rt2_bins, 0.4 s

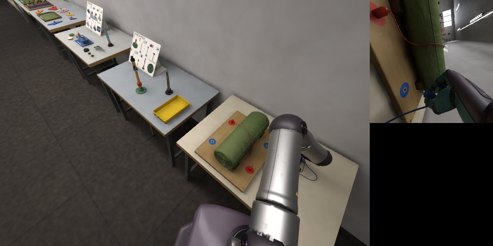R 660 -145 117, 67 2 -74, 15 97 17, 5, tips 16 32 124, 16 60 125, 6 44 64, -10 43 57, -22 42 52. Base. Camera 14 180 895, 58 22 -79, 36 -93 0

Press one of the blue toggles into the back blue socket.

0 130 138 106 104 120 151 255 128 128 128 128 128 128 128 128 128 128 128 128 128 128 128 128 128 128
